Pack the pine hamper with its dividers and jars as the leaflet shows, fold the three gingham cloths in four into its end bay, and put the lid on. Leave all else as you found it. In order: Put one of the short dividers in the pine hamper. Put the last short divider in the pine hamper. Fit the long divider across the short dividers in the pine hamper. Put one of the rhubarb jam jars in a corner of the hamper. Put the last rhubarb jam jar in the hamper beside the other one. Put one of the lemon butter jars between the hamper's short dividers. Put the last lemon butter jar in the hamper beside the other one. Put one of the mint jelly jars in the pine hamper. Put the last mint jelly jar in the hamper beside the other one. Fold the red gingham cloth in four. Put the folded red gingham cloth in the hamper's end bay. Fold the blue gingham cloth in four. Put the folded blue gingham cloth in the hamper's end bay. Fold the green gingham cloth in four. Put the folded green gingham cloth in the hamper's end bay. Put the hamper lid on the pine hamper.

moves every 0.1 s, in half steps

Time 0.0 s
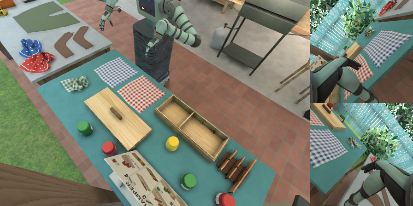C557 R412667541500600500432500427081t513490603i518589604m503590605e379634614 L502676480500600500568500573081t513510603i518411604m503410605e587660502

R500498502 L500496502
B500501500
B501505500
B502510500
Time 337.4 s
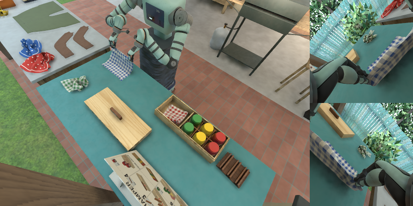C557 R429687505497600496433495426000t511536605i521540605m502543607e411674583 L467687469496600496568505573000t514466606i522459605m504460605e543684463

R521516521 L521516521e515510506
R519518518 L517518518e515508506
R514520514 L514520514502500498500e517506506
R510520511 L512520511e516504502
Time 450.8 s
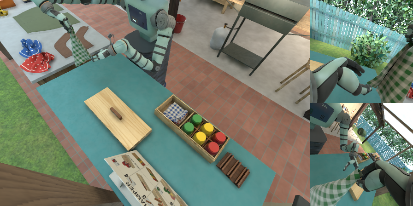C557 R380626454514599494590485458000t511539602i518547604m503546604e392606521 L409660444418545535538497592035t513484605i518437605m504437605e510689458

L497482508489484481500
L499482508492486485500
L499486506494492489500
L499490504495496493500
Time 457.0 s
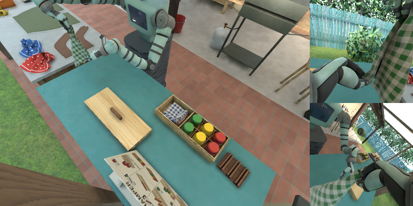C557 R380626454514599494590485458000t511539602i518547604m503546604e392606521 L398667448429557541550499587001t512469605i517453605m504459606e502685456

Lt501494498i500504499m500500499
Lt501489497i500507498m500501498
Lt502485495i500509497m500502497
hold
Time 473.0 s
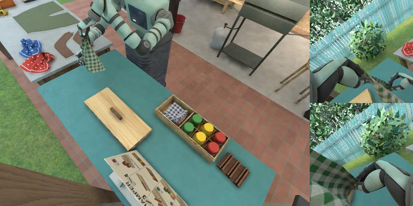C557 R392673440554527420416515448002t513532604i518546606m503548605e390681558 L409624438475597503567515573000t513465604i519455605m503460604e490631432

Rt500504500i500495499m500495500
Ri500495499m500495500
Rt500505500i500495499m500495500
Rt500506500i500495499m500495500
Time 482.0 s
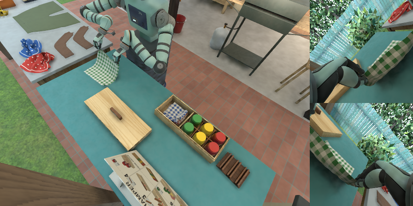C557 R402685495490599489433485427000t512536605i518541605m503539605e368653568 L442684458489599489567515573000t513465604i519455605m503460604e518673438

R524512527 L524512527
R524510527 L524510527
R535508517498496500500e516536500 L524508525
R561498492492482501500e581642503 L521506521
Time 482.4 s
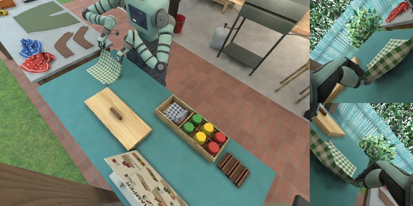C557 R409687498490599487436483425000t512536605i518541605m503539605e370658569 L447687463490599489567515573000t513465604i519455605m503460604e520676441

R536494499494490501500e653714530 L517506518
R490506528502512500500e715708549 L510502517e505544540
R483512535506514501500e754658528 L508500513498500500500e509580584
R491510523505508503500e700584503 L509500505498498500500e512574585
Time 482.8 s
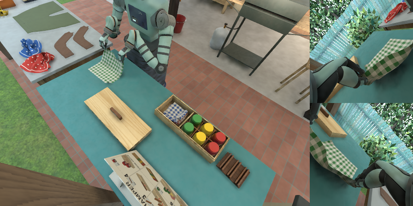C557 R410688502492599488434486426000t512536605i518541605m503539605e413699575 L449688466490599489567515573000t513464604i519455605m503460604e522687451

R497504510503506504500e589526498 Le506536546
R498500502e518504500
Re498500502 L498500500
R498498502500500502500
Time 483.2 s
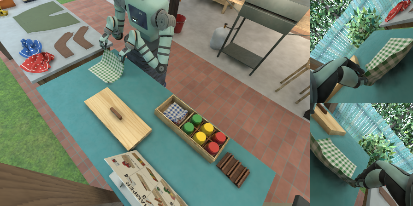C557 R409689503490599489433485427000t512536605i518541605m503539605e425703575 L449689465490599489566515573000t513464604i519455605m503460604e523691457

hold
R502496502
hold
R502498500 L501496504
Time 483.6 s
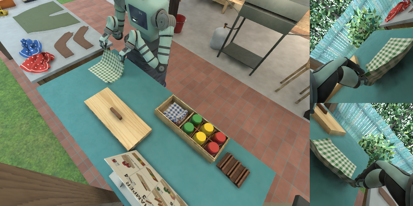C557 R409689503490599489433485427000t512536605i518541605m503539605e425703575 L450689466490599488566516573000t513464604i519455605m503460604e523691457

hold
hold
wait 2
R498496498 L498498498
R493494495502500498500 L495498495502500498500
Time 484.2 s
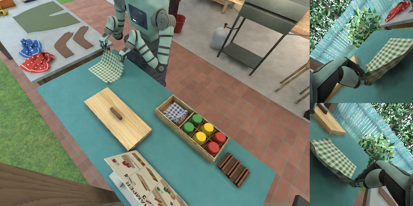C557 R409689502490599489433485427000t512536605i518541605m503539605e425703574 L449688466490599488566516573000t513464604i519455605m503460604e523691458

R488492487503498495500 L493496491504500497500
R483490482503498495500 L488494487505500495500
R479490479505498495500 L485494482507500493500
R474490475507498495500 L483496480507498493500
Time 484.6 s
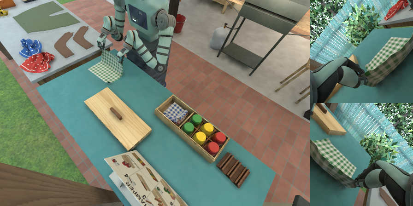C557 R406687499494600493434490426000t512536605i518541605m503539605e426702567 L447688462494600493567510574000t513464604i519455605m503460604e520691458

R474492473507498493500 L481496480507498493500
R476494473509498493500 L481498480509498493500
R476496475511498490500e484484458 L483500480511498490500
R476500475511498490500e471482466 L483500480511498490500
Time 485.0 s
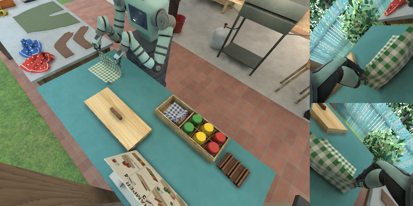C557 R400687492501600500435500424000t512536605i518541605m503539606e425699556 L443689458500600500566500575000t513464604i519455605m503460604e514690458

R474504475511498490500e477482467 L481504482513498490500e478486485
R477506477513498490500e478482469 L483506482513498488500e483480476
R481510478513500490500e470482476 L485508480513498488500e487478476
R483514478513500488500e465482483 L485512482513498490500e489478477
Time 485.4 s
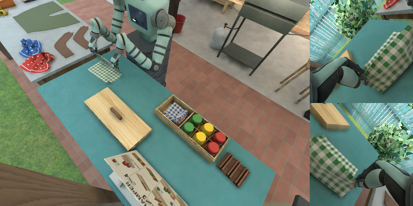C557 R395689487509599510436513424000t512536605i518541605m503539606e421695550 L439691453509599510564486575000t513464604i519455605m503460604e510686454

R483516482513498488500e462482487 L486514484513498490500e489480479
R484516484513498490500e459482494 L486514486513500490500e489482481
R486518484511500490500e457480496 L488514487513500490500e490482485
R486518484511500490500e455478498 L488516485513498490500e488482487
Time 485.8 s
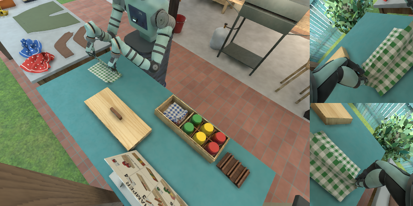C557 R392694483517596520438526426000t512536605i518541605m503539606e413691547 L436695450517596520562474574000t513464604i519455605m503460604e508682450

R486518486513498490500e453476496 L488518485513498490500e488484487
R486518486513498488500e453474496 L488516485511500490500e486484488
R486518484511500488500e455472494 L488516485511500490500e485484490
R486516484511500490500e461470493 L488516485513498490500e483484492
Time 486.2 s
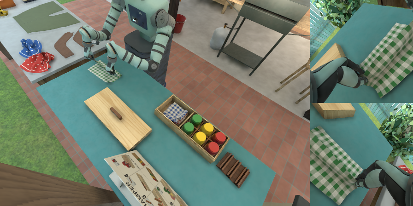C557 R389699479525592530442539429000t512536605i518541605m503539606e403685546 L433699446525592529559462571000t513464604i519455605m503460604e505678447

R488516487511500490500e470474490 L488514487511498492500
R490512489507500493500e478478489 L490510489509500493500
R493506493505500495500 L495508493507500495500
R495502497503500495500 L497502496504500497500
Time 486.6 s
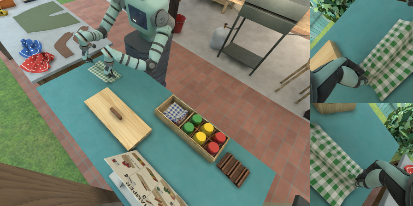C557 R386702476530588537444547432000t512536605i518541605m503539606e398681544 L431703444530588537556452568000t513464604i519455605m503460604e502677446

R500500500
Ri498490496
hold
hold
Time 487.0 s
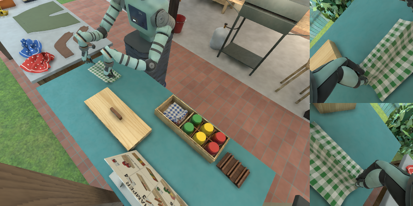C557 R386702476531588537445548432000t510536605i517541605m503540606e398680543 L431703444530588537556452568000t513464604i519455605m503460604e502676446

hold
hold
L500498500
R501496504
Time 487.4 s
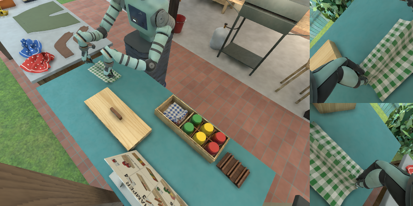C557 R386702476531588537445548432000t510536605i516541605m503540606e398680543 L431703443530588537556452568000t513464604i519455605m503460604e502677446

hold
R500496502
R500496502
hold
R500498502 L500496500
R500498500 L500498500502500498500
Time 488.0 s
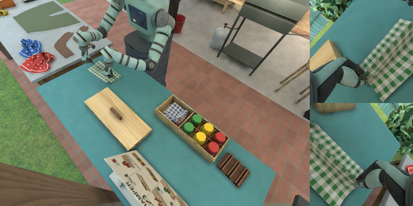C557 R386703476531588537445548432000t510536605i516541605m503540606e398680543 L431703443530588537556452568000t513464604i519455605m503460604e502676446

R498500498504498497500 L498502498
R495504497505498495500e489484491 L495506495504498497500
R495508493505500495500 L495508493505498495500
R493510491505500495500e486478486 L493510491507500493500
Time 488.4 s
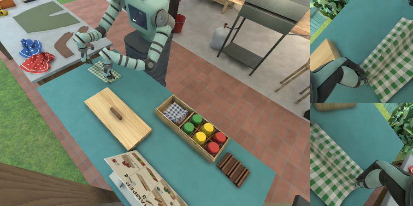C557 R385704475533585540447552433000t510536605i516541605m503540606e397678542 L430705442532586540554448567000t513464604i519455605m503460604e500676447

R491510491507498495500e486476484 L492510489507500493500
R491510491507498495500 L493510491507498495500
R491510491505500495500 L493510491507498495500
R491510493505500495500 L493508491505500495500
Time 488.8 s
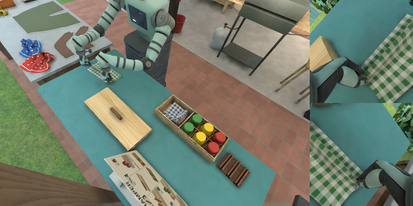C557 R382707472536582545449558436000t510536605i516541605m502540606e395674538 L428708440536581546550441564000t513464604i519455605m503460604e496674447

R493510493505500495500 L493508493503500495500
R493510493506500497500 L493510493503500495500
R493508493504500497500 L493508493506500497500
R495506495504500497500 L495506493504500497500
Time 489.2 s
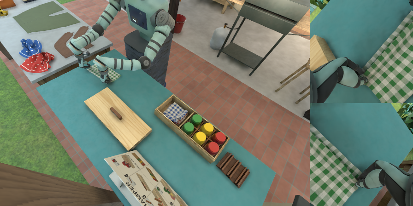C557 R381710470539578549452562439000t510536605i516541605m502540606e395670534 L426710438539578549548437561000t513464604i519455605m503460604e492672448

R497504496504500497500 L497504494502500498500
R498502498 L497502496502500500500
hold
R500498502500500500500 L502496502500500500500
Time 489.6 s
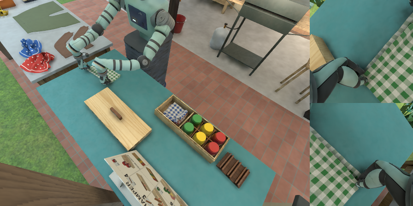C557 R380711469540577550452564440000t510536605i516541605m503540606e395668532 L425711436540577551548436560000t513464604i519455605m503460604e490671448

hold
hold
hold
R503494504t503508497i500496498m501500498 Lt500496498i499502498m500497500
Rt503494499i501509500m500512500 Lt500507500i499493500m500488501
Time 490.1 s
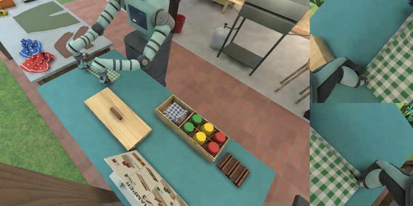C557 R380711469540577550452564440000t510535605i516541605m503541606e395668532 L425711436540576550548436560000t513464603i518454605m503458604e490671448

Rt502485499i501515500m500516500 Lt499515501i499487500m500484501
Rt503484500i501518501m501517500 Lt500517501i500487500m500484501
Rt501486500i501515500m501512500 Lt500511501i500492501m500491501
Rt500494500i501506500m501505500 Li500497500
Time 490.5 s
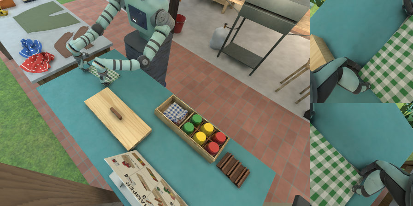C557 R380711469540577550452564440027t513520604i518559606m504558605e395668532 L425711436540577550548436560025t513480605i518441605m503443605e490671448

Rt500499500
Ri500499500m500501500 L500498502m500497500
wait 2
R500496502 L500496502
R500494502 L500494500m501496501
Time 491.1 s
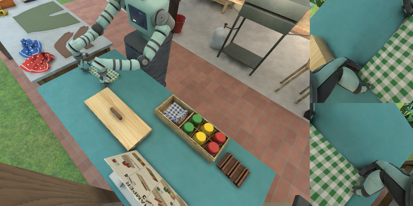C557 R380711469540577550452564440027t513520604i518559605m504559605e395667532 L425711436540577550548436560027t513481605i518441605m503442605e490671448

R500492500 L500492500
R502490500 L502492500
R502490502 L502492500
R500490502 L500490500m499501500
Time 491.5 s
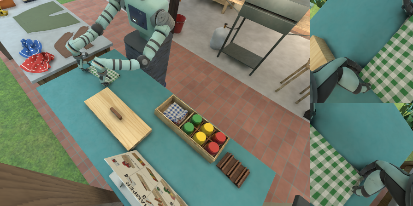C557 R379710469540577551452564440027t513520604i518559605m504559605e395667531 L424710436540576551548436560028t513481605i518441605m504439605e490670448

R500490500498500500500 L500488500498500500500m499502500
R500488498 L498486498
R498484498496500503500 L495482497496502503500
R495480497495498505500 L495480495495502505500
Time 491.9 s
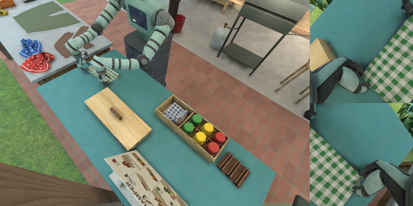C557 R379708468539578549452562438027t513520604i518559605m504559605e395666531 L423708435540578548549438561027t513481605i518441605m503441605e489669447

R495478495495498505500 L495480493495502505500
R495478495495498505500 L495480493495502505500
R495478495495498505500 L497480494495500505500
R497482494495500505500 L497482494495500505500
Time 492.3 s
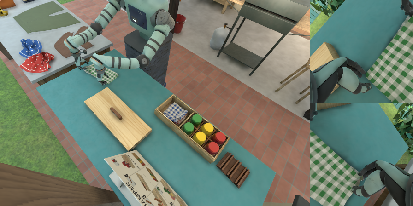C557 R377704466535581546451558435027t513520604i518559605m504559605e394665531 L422704433537581545551442563027t513481605i518441605m503441605e489668446

R498486498496500503500 L497486496
R500490500 L500490498498502502500
R500494500498500502500
R502496502
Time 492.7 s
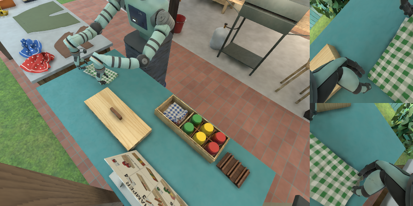C557 R376703465534583545450556434027t513520605i518559605m504559605e394665531 L421703432536582544553443563027t513481605i518441605m503441605e489667446

R503496504
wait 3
R503496504
hold
hold
R503498504498498500500
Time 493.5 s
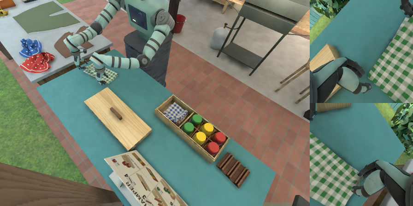C557 R377703465534583545450556434027t513520604i518559605m504559605e394665532 L421703432536582544553443563027t513481605i518441605m503441605e489668446

R503500504494498503500
R502502502489498508500
R502504502485496510500
R503506504482494513500
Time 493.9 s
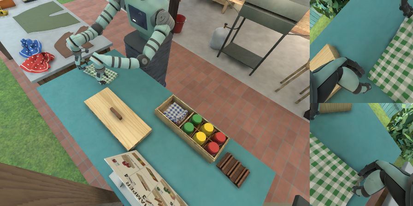C557 R376704465527588538449547428027t513520605i518559605m504559605e393669535 L421703432536582544553443563027t513481605i518441605m503441605e489668446

R503508504478494515500
R502510502478494515500
R502510502478494515500
R503510504478494515500
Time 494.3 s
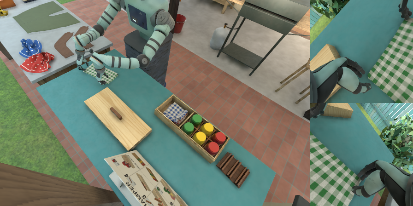C557 R376707465515596523448527419027t513520605i518559605m504559605e393676543 L421703432536582544553443563027t513481605i518441605m503441605e489668446

R501510504478496515500m500499500
R501510504478496513500
R503510506478496513500
R505510505478496515500
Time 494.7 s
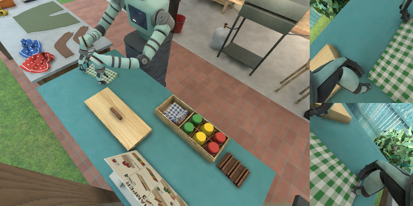C557 R376710465504600506448507415026t513520605i518559605m504558605e393682553 L421703432536582544553443563027t513481605i518441605m503441605e489667446

R505510505478496513500
R503508506477496511500
R505506505481498511500
R503504504487498508500
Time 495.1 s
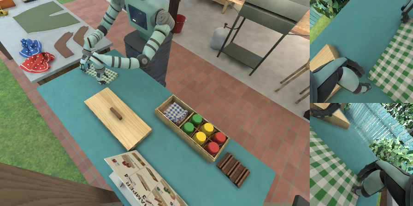C557 R376712465496600493450492414026t513520605i518559605m504558605e394686561 L421703432536582544553443563027t513481605i518441605m503441605e489667446

R500502502493498505500
R502500502496500503500
hold
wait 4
R500498500
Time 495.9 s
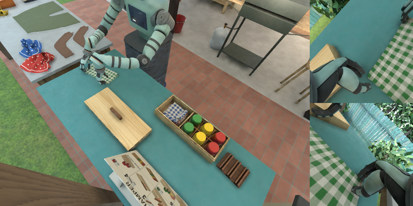C557 R376713465494599489451487414026t513520605i518559605m504558605e395687563 L421703432536582544553443563027t513481605i518441605m503441605e489667446

hold
hold
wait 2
R502498500
R502500500
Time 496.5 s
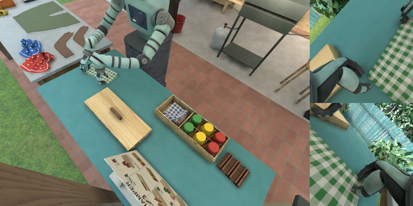C557 R376713465494599489451487414026t513520605i518559605m504558605e395687562 L421703432536582544553443563027t513481605i518441605m503441605e489667446

hold
R500500502
hold
R500500500t500497500i500502500m500503500
R500500498 L500498502
R497500496t500494500i500504500m500505500
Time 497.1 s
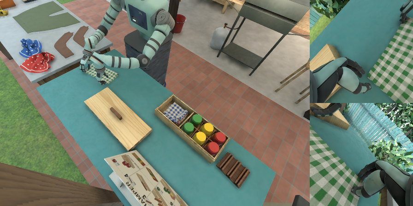C557 R376713464494599489451487414029t513519604i518560605m504560605e395687562 L421703432536582544553443563027t513481605i518441605m503441605e489667446

R497500496t500494500m500503500
R497500496t500493500i500505500m500504500
Rt500493500
R500502498t500492500i500505500m500504500
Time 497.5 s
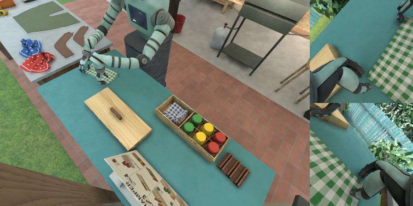C557 R375713463494599489451487414039t513513604i518565605m504565605e394686561 L421703432536582544553443563027t513481605i518441605m503441605e489667446

R497502496m500503500
R498500498t501491500i500504500m500505500
R498500498t501492500i500503500
R498502498t501491500i500504500m500505500
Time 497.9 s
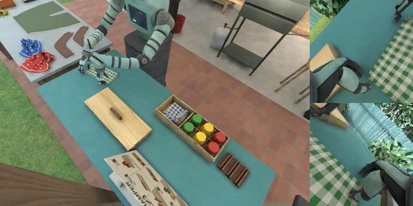C557 R375713462494599489451488414050t513507604i518569605m503570605e394686560 L421703432536582544553443563027t513481605i518441605m503441605e489667446

R500502498t500492500
R500500498t500493500
Ri500501500
hold
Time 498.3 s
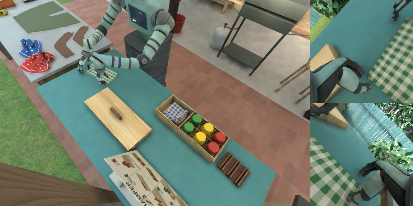C557 R374713461494599489451488414058t513502604i518572605m503573605e394685559 L421703432536582544553443563027t513481605i518441605m503441605e489667446

Rt501498500
hold
Rt501500500
hold
Rt500501500 L500496502t500505500i500495500m500495500
R502498502 L501494504498504502500t500511500i500489500m500489500
R502492502t500502500 L499494506497510505500t500516500i500484500m500484500
